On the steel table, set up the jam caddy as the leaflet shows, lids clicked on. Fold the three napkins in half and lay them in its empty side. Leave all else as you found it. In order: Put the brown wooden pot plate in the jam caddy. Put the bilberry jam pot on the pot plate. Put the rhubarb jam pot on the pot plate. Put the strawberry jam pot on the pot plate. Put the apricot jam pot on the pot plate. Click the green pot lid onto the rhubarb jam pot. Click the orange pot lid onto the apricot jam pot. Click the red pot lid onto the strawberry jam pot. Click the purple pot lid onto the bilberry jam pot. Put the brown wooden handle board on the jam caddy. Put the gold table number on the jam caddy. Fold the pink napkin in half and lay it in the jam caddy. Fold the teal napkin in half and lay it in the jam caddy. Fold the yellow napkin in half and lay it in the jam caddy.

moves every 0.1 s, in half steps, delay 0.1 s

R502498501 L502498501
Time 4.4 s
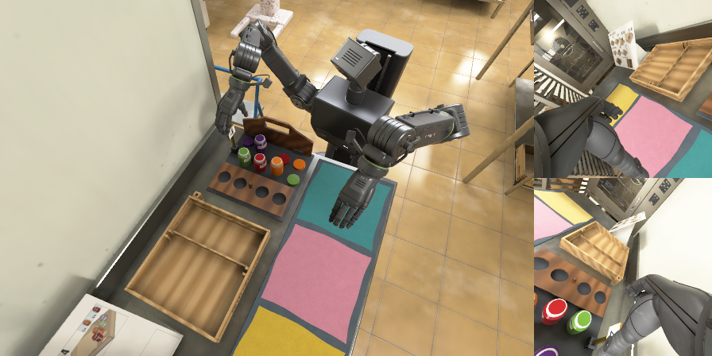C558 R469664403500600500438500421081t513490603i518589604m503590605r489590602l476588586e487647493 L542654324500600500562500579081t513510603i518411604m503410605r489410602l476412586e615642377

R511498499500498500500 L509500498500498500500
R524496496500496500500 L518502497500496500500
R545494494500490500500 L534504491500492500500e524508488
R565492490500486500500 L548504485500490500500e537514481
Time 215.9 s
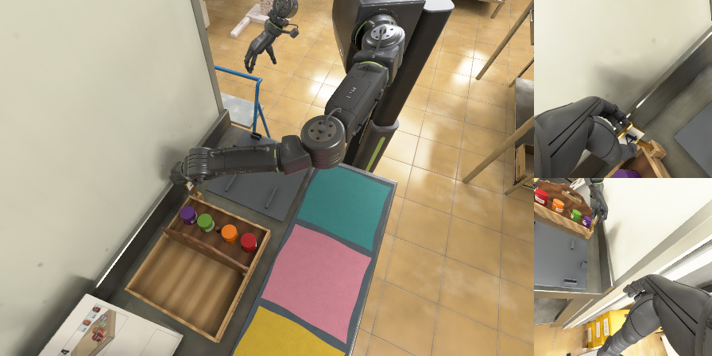C558 R490658466500600500410500457081t513490603i518589604m503590605r489590602l476588586e509556524 L434679359496600500588503452026t513480604i520441605m505442605r492466555l482467549e528620347

L503460503i500499500
L503450503t500502500i500498500m500498500e499474496
L504442501
L503440503m500498500
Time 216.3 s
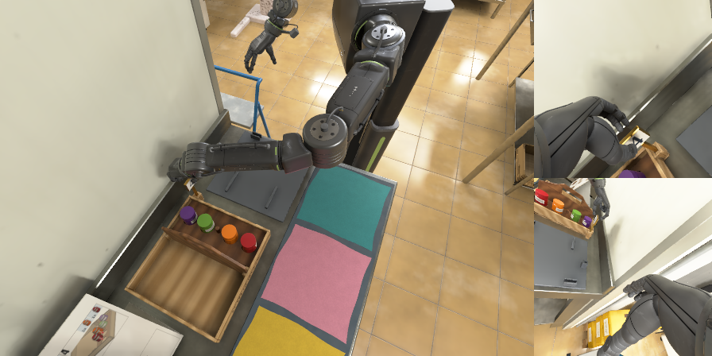C558 R490658466500600500410500457081t513490603i518589604m503590605r489590602l476588586e510556524 L434673359496600500588503452029t512481604i520440605m505440605r492466555l482467550e529617346

L503446503
L501456502t500501500i500499500
L501466502
L501476502
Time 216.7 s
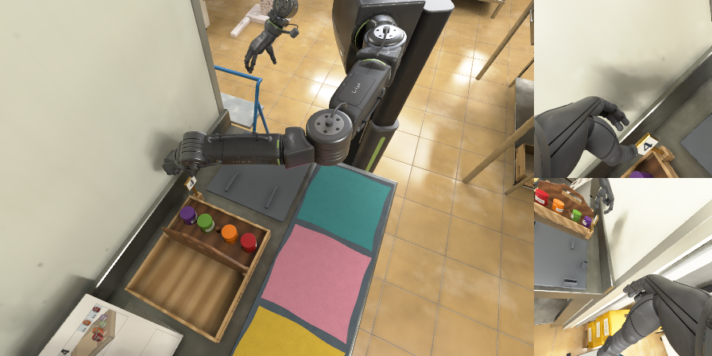C558 R490658466500600500410500457081t513490603i518589604m503590605r489590602l476588586e510556524 L434664359496600500588503452031t512482604i520439605m505439605r492466555l482467550e529614345

hold
hold
hold
hold
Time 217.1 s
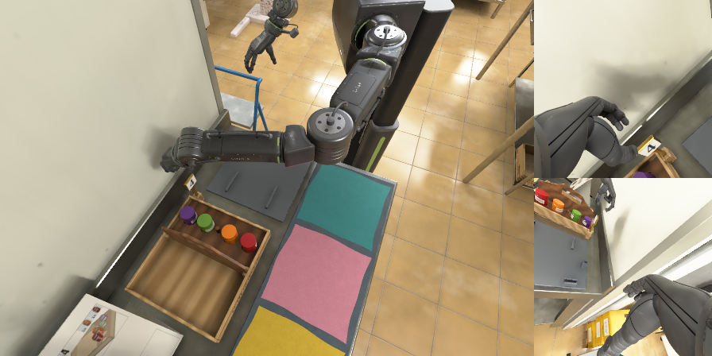C558 R490658466500600500410500457081t513490603i518589604m503590605r489590602l476588586e510556524 L434662359496600500588503452032t512483604i520438605m505439605r492466555l482467550e529613345

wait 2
Ri499500500m500490501r500495501l500499500
Ri497500500m500463490r500472498l501485506
Ri496500500m501450470r501448478l504459500
Ri496500500m502462462r502453460l506447479
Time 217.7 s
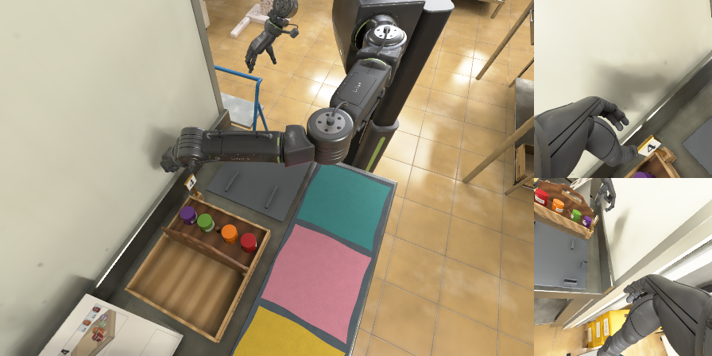C558 R490658466500600500410500457069t513490603i515589604m504554596r491561599l478571591e510556524 L434662359496600500588503452032t512483604i520438605m505439605r492466555l482467550e529613345

Rm502482470r501473458l504462462
Rr501493474l501485465
Rm500498494r500499492l500500483
Rm500500496r500500498l500500494
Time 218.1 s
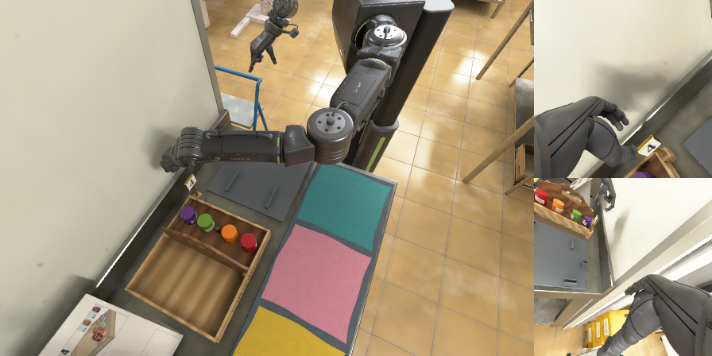C558 R490658466500600500410500457060t513489603i513588604m505537566r491534558l481532554e510556524 L434662359496600500588503452032t512483604i520438605m505439605r492466555l482467550e529613345

R504500501500498500500m500500497r500500497l501500497
R509506498502492501500r500500498l501500498e488512505
R517518492504478499500r500500498e474530511
R530534484507462498500e458554521
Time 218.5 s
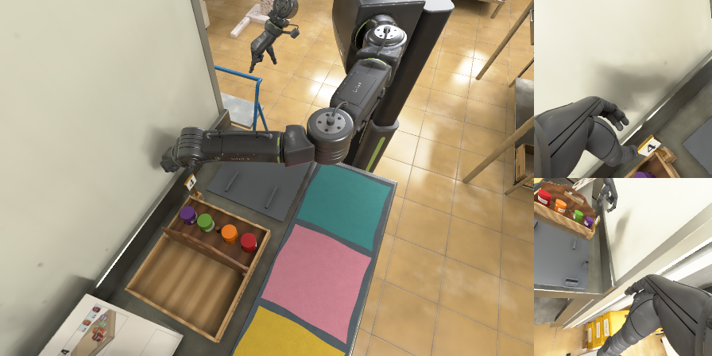C558 R491660466500600502412501453060t513489603i513588604m505536563r491534556l482533550e508558525 L434662359496600500588503452032t512483604i520438605m505439605r492466555l482467550e529613345

R543546475509444498500e444582530
R551556469510428503500e435612539
R556560466508418509500e434634548
R556562466504412514500e443656554
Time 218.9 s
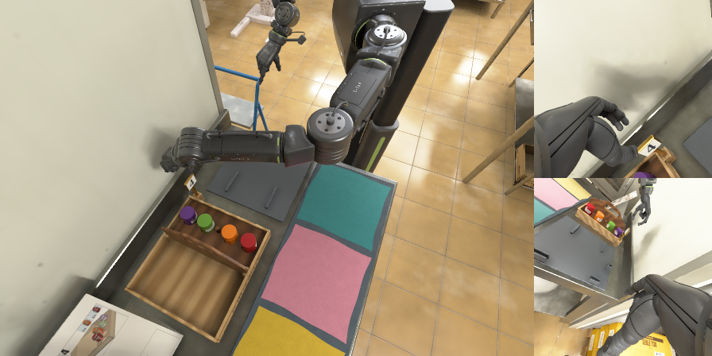C558 R497667461498600507431504428060t513489603i513588604m505536563r491534556l482533550e501568529 L434662359496600500588503452032t512483604i520438605m505439605r492466555l482467550e529613345

R552560471502412521500e459668557
R546558476499416527500e477678564
R538554484497426532500e496674563 Le495502503
R529552492498436535500e514664560
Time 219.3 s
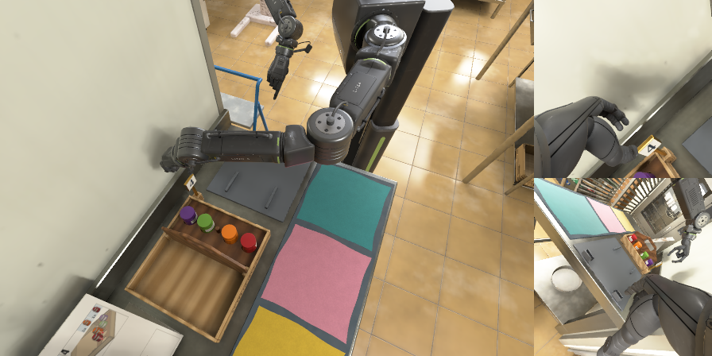C558 R506678456481598503480499402060t513489603i513588604m505536563r491534556l482533550e492603540 L434662359496600500588503452032t512483604i520438605m505439605r492466555l482467550e529613345

R521546500500446535500e526642553
R515542506501456534500e535618545
R512534508502468528500e533592537
R508522509503478520500e528562527
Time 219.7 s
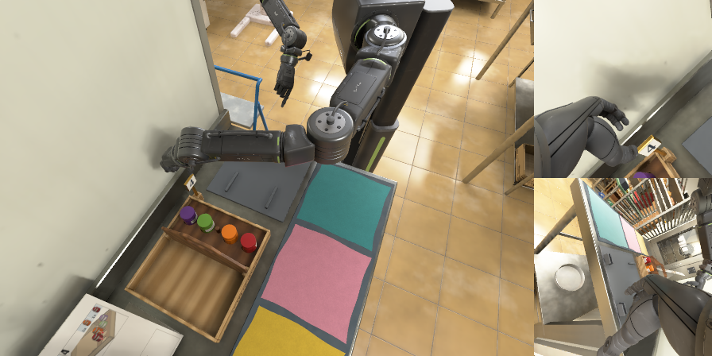C558 R508686455462593496508499400060t513489603i513588604m505536563r491534556l482533550e497624548 L434662359496600500588503452032t512483604i520438605m505439605r492466555l482467550e529613345

R505512506501488511500e516532515
Re507510506
hold
hold
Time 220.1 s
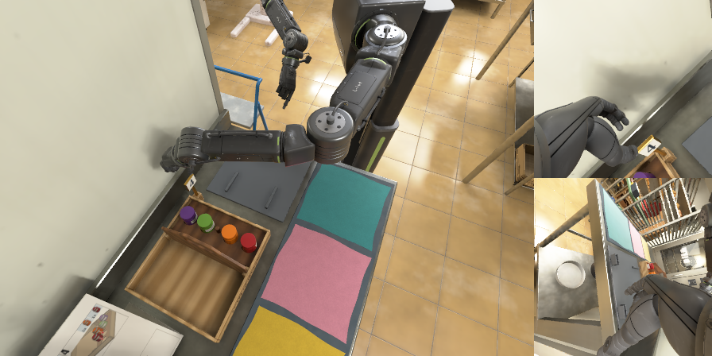C558 R508687456458591494514500401060t513489603i513588604m505536563r491534556l482533550e499628550 L434662359496600500588503452032t512483604i520438605m505439605r492466555l482467550e529613345

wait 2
Lt500504501i499495501m500504498
Lt500513502i497486502m499515488
Lt500521500i495478500m500524471
Lt501523498i495479497m500520464
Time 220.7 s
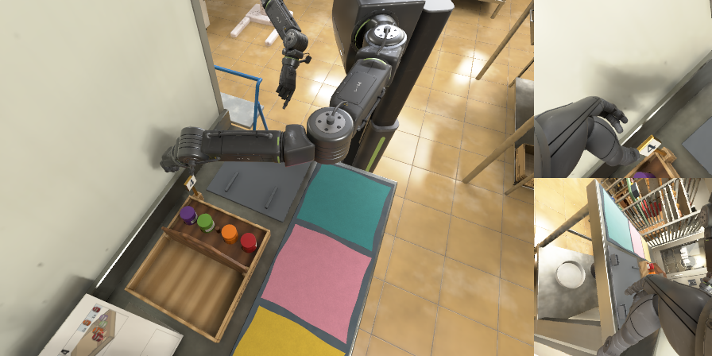C558 R508687456458591494513500401060t513489603i513588604m505536563r491534556l482533550e499628550 L434662359496600500588503452042t512494606i517425607m504454592r492466555l482467550e529613345

Li496486497m501508474
Lm501500486
Lm500500493
Lm500501496
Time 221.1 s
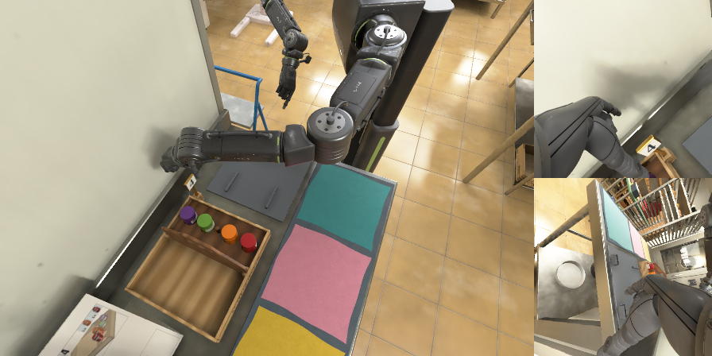C558 R508687456458591494513500401060t513489603i513588604m505536563r491534556l482533550e499628550 L434662359496600500588503452061t513510603i513411604m505462565r492466555l482467550e529613345

Lt500501500
Rt500501500i500501500 L505498506t499500500i500501500
L513498520499504502500
Rt500502501i500499501 L524498538496510505500t500498501i500502501
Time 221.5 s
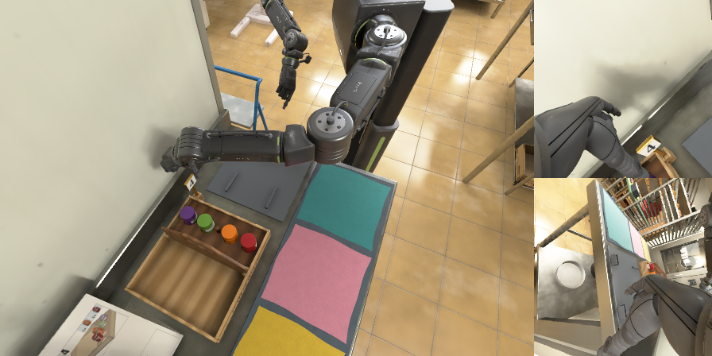C558 R508687456459591494513500401059t513490603i513588604m505536563r491534556l482533550e499628550 L434662359496600500588503452060t512510603i513412604m505463563r492466555l482467550e529613345

Ri500499500 L537498561493516508500
Rt500502501i500498501 L546498578490520512500t500496501i499503501
Ri500499500 L556500593490524514500t500497501
Rt500503501 L562500603489528516500t500497501
